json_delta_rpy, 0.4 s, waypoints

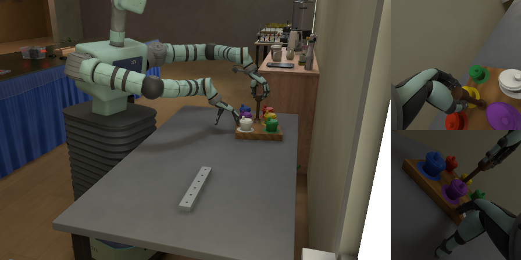R 517 223 43, 3 1 -100, 88 47 3, 81, tips 13 -10 103, 18 89 104, 4 90 105. L 620 330 163, 1 0 -100, -100 -7 -1, 28, tips 13 -19 104, 21 -59 105, 4 -59 105. Base. Camera 1241 -1113 575, -52 78 -35, 83 56 0

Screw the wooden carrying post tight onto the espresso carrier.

{"right": {"position": {"x": 0.4, "y": -0.5, "z": -6.8}, "rotation": {"roll": -0.6, "pitch": 1.6, "yaw": 0.1}, "thumb": {"thumb_x": -0.2, "thumb_y": 0.1, "thumb_z": 0.0}, "index": {"index_x": 0.0, "index_y": -0.1, "index_z": 0.0}, "middle": {"middle_x": 0.6, "middle_y": 0.8, "middle_z": 1.0}}, "left": {"position": {"x": 1.0, "y": 0.8, "z": -1.2}, "rotation": {"roll": -0.1, "pitch": 0.1, "yaw": 0.0}, "grip": 0.41, "thumb": {"thumb_x": -0.1, "thumb_y": 2.1, "thumb_z": 0.0}, "index": {"index_x": 0.0, "index_y": -3.0, "index_z": 0.0}, "middle": {"middle_x": 1.3, "middle_y": -3.1, "middle_z": 0.0}}, "base": {"forward": 0.0, "left": 0.1, "turn_left": 0.0}}
